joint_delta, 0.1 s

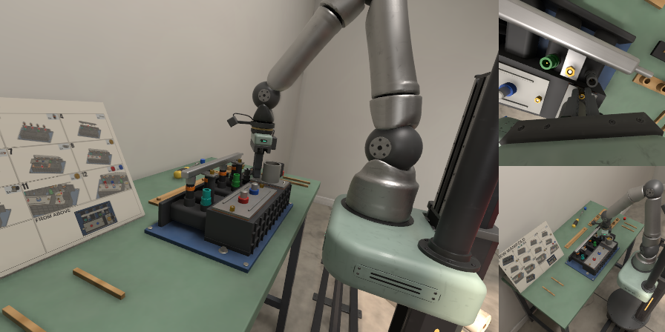R joints 34 12 35 137 -13 34 -17, 370 -9 106, 0 0 -100, 47 -88 0, 11. Torso joints 544. Base. Camera 135 655 311, 35 -90 -26, -91 -39 12

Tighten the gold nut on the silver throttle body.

R507500508501497500454489 B500500500
